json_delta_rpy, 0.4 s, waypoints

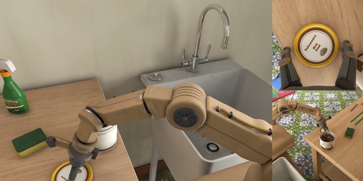R 314 425 901, 14 35 -93, 95 -32 3, 106, tips 0 -73 117, 10 65 122, -10 66 121. Camera -138 387 1460, 78 -27 -56, -33 -95 0

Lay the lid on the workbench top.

{"arm": {"position": {"x": -2.6, "y": -5.7, "z": 62.1}, "rotation": {"roll": 0.7, "pitch": -0.3, "yaw": -0.4}, "thumb": {"thumb_x": 0.0, "thumb_y": -2.0, "thumb_z": -1.3}, "index": {"index_x": 0.0, "index_y": 8.3, "index_z": -6.4}, "middle": {"middle_x": 0.0, "middle_y": 7.3, "middle_z": -5.3}}}
